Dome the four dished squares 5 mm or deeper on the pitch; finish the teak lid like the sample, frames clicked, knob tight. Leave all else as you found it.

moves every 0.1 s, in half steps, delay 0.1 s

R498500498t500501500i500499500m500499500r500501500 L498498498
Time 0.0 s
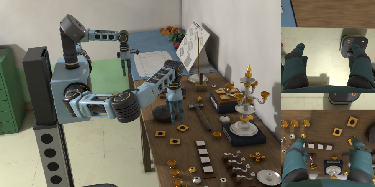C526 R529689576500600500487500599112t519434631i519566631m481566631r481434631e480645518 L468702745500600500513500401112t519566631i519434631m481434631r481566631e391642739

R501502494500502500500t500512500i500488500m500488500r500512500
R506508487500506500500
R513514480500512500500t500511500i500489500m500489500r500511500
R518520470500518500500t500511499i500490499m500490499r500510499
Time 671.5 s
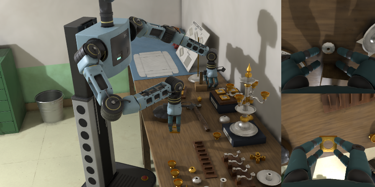C526 R530715591500600500486500401029t519478630i519523630m481523630r481478630e462666557 L601739741500600500513500401036t519526611i519474611m481474611r481526611e533650752

hold
L496500497
L496502497
L498504500
L498504500
hold
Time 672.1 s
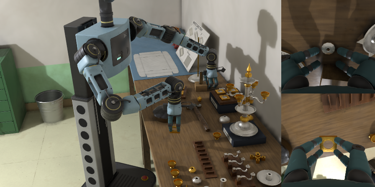C526 R530715591500600500486500401029t519478630i519523630m481523630r481478630e462666557 L601739741500600500513500401036t519526611i519474611m481474611r481526611e533650752

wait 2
Lt500497498i500503498m500503498r500497498
hold
Lt500496499i500503499m500503499
Lt500495500i500504500m500504500r500497500
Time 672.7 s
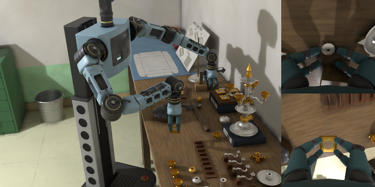C526 R530715591500600500486500401029t519478630i519523630m481523630r481478630e462666557 L601740741500600500513500401033t519524609i519475610m481475610r481525610e533650752

Lt500495500i500505500m500505500r500495500
Lt500495500i500505500m500505500r500495500
Lt500495500i500505500m500505500r500495500
Lt500497500i500503500m500505500r500495500
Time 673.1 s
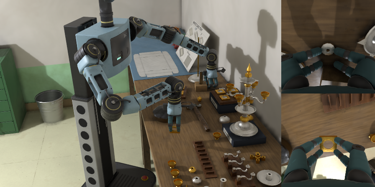C526 R530715591500600500486500401029t519478630i519523630m481523630r481478630e462666557 L601740741500600500513500401023t519519609i519480609m481480609r481520609e533650752

Lt500501500i500500499m500505500r500495500
Lm500505500r500495500
Lm500505500r500495500
Lm500505500r500495500
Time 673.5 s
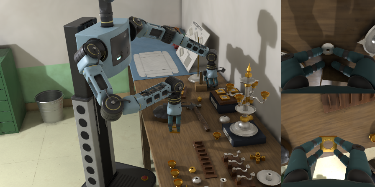C526 R530715591500600500486500401029t519478630i519523630m481523630r481478630e462666557 L601740741500600500513500401021t519518609i519481609m481486609r481515609e533650752

Lm500505500r500495500
L496500499m500505500r500495500
Lm500505500r500495500
Lm500505500r500495500
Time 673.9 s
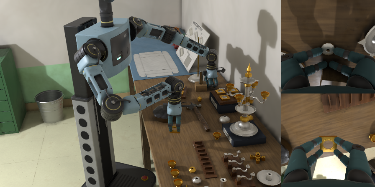C526 R530715591500600500486500401029t519478630i519523630m481523630r481478630e462666557 L601740741500600500513500401022t519519609i519481609m481491609r481509609e533650752

L498498500t500498499i500502499m500501498r500499498
Lt500497498i500504498m500502496r500498496
hold
Lt500497499i500504499m500503498r500497498
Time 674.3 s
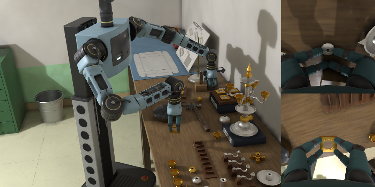C526 R530715591500600500486500401029t519478630i519523630m481523630r481478630e462666557 L601740741500600500513500401019t519517608i519482608m481494608r481507608e533650752

Lt500498500
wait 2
L498494500
L498486500r500497498
L498480500
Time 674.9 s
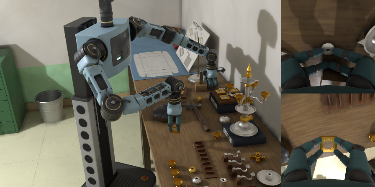C526 R530715591500600500486500401029t519478630i519523630m481523630r481478630e462666557 L601740741500600500513500401018t519516608i519483608m481494608r481507608e533650752

L496476497t500497499i500505498m500504498r500496498
L496482497i500505497m500504497r500496497
Lt500496498i500506497m500505497r500495497
L498494500i500507496
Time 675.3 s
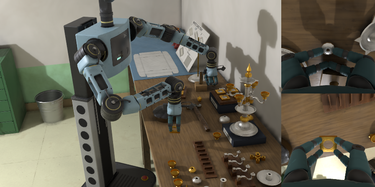C526 R530715591500600500486500401029t519478630i519523630m481523630r481478630e462666557 L601737741500600500513500401018t519516609i519483609m481494608r481506608e533649753

hold
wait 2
L496470499
L496436499
L498394500
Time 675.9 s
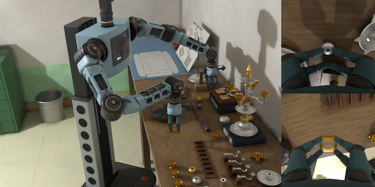C526 R530715591500600500486500401029t519478630i519523630m481523630r481478630e462666557 L601735741500600500513500401017t519516609i519483609m481494608r481506608e532648754

L495368495
L481362479
L462372456
L436412426
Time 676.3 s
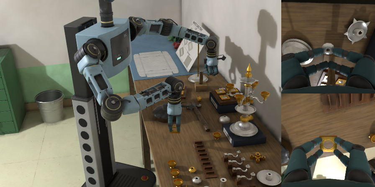C526 R530715591500600500486500401029t519478630i519523630m481523630r481478630e462666557 L600716740500600500513500401017t519516609i519483609m481494608r481506608e529640761

L415452401
L399486385
L396504378
L398526382
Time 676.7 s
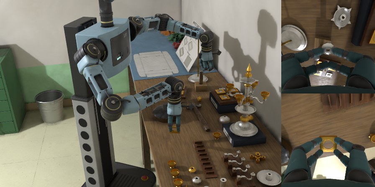C526 R530715591500600500486500401029t519478630i519523630m481523630r481478630e462666557 L589705726501600501513501401017t519516609i519483609m481494608r481506608e525634766

L406544392
L422550410
L441546433e514522484
L465528461
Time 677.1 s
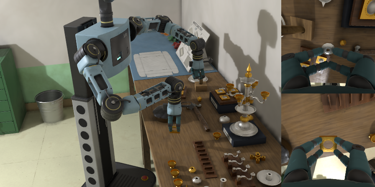C526 R530715591500600500486500401029t519478630i519523630m481523630r481478630e462666557 L573711708500600501513501401017t519516609i519483609m481494608r481506608e526638765

L482512481
hold
hold
hold
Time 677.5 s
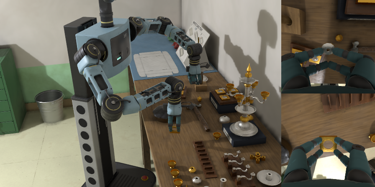C526 R530715591500600500486500401029t519478630i519523630m481523630r481478630e462666557 L569715703500600500514500401017t519516609i519483609m481494608r481506608e527639763

hold
B500500506
B500500516
B500500528
B500500539
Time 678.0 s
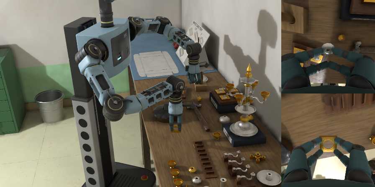C526 R532715594500600500489500401029t519478630i519523630m481523630r481478630e464666557 L568715706500600500516500401017t519516609i519483609m481494608r481506608e525639765

B500500549
B500500558
B500500566
B500500573
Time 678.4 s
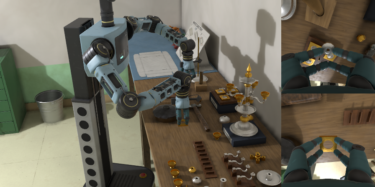C526 R542715608500600500504500400029t519478630i519523630m481523630r481478630e479666561 L560715725500600500531500405017t519516609i519483609m481494608r481506608e511639775

B500500577
B500500580
B500500581
B500500581
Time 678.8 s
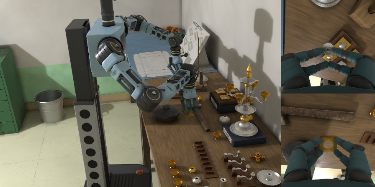C526 R553715632500600500527500404029t519478630i519523630m481523630r481478630e501666572 L544715750500600500552500414017t519516609i519483609m481494608r481506608e485639787

B500500578
B500500574
B500500568
R498498498502500500500 B500500561
